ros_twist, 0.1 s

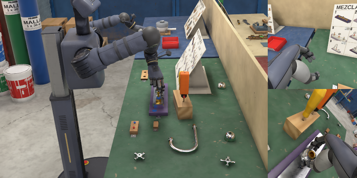R 428 -59 64, 1 -1 -100, 18 -98 1, 33, tips 14 24 124, 24 71 125, 5 72 125, -10 42 56, -22 42 51. L 402 460 172, 24 -44 -87, -88 -48 0, 38, tips 15 -21 124, 23 -74 125, 6 -73 126, -10 -41 66, -21 -39 60. Base. Camera 281 -1641 838, 1 90 -43, 100 -3 -6

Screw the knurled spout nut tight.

right_twist: {linear: {x: 0.005, y: -0.001, z: -0.002}, angular: {x: 0.03, y: 0.01, z: 0.07}}
right_gripper: {position: 0.036}
right_thumb: {thumb_x: -0.005, thumb_y: -0.018, thumb_z: 0.002}
right_index: {index_x: 0.000, index_y: 0.016, index_z: 0.003}
right_middle: {middle_x: 0.000, middle_y: 0.015, middle_z: 0.003}
right_ring: {ring_x: 0.000, ring_y: 0.000, ring_z: 0.000}
right_little: {little_x: 0.000, little_y: 0.000, little_z: 0.000}
left_twist: {linear: {x: 0.000, y: 0.000, z: 0.000}, angular: {x: 0.00, y: 0.00, z: 0.00}}
left_gripper: {position: 0.038}
left_thumb: {thumb_x: 0.000, thumb_y: 0.000, thumb_z: 0.000}
left_index: {index_x: 0.000, index_y: 0.000, index_z: 0.000}
left_middle: {middle_x: 0.000, middle_y: 0.000, middle_z: 0.000}
left_ring: {ring_x: 0.000, ring_y: 0.000, ring_z: 0.000}
left_little: {little_x: 0.000, little_y: 0.000, little_z: 0.000}
cmd_vel: {linear: {x: 0.000, y: 0.000}, angular: {z: 0.00}}
